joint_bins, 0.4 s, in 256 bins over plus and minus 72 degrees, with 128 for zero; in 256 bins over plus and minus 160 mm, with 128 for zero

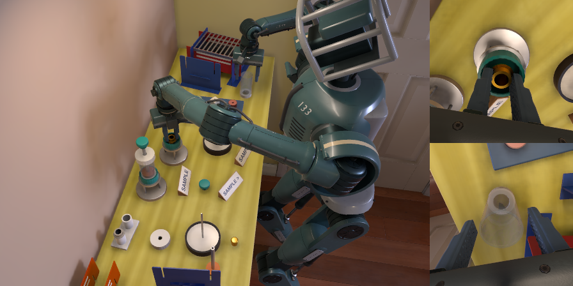R joints 99 111 -101 137 -94 90 -55, 237 -411 89, 0 1 -100, 99 -17 0, 65. L joints 107 -11 -122 59 -56 71 -11, 502 -86 97, 0 0 -100, -94 -34 0, 23. Torso joints 401. Base. Camera 343 827 1075, 1 -67 -74, -100 -1 0

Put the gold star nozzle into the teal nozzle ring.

128 128 128 128 128 128 128 150 127 128 127 128 127 127 129 88 128 128 128 128
